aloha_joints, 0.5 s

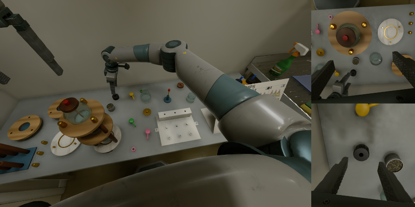R joints 83 -1 -100 57 -85 66 159, 709 127 912, 4 22 -97, -98 21 1, 66. L joints 130 51 -99 118 -57 98 -112, 455 260 1280, 0 0 -100, 0 100 0, 128. Torso joints 775. Base. Head -15 55. Camera 126 -16 1489, 55 -15 -82, -26 -97 0
[2.276, 0.893, -1.729, 2.067, -0.999, 1.711, -1.961, 1.00, 1.457, -0.025, -1.745, 0.987, -1.486, 1.151, 2.780, 0.52, 0.775, 0.000, 0.000, 0.000, -0.263, 0.961]

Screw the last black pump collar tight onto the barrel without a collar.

[2.276, 0.892, -1.729, 2.067, -0.999, 1.710, -1.960, 1.00, 1.382, -0.105, -1.752, 0.836, -1.501, 1.101, 2.692, 0.52, 0.775, 0.000, 0.000, 0.001, -0.264, 0.961]
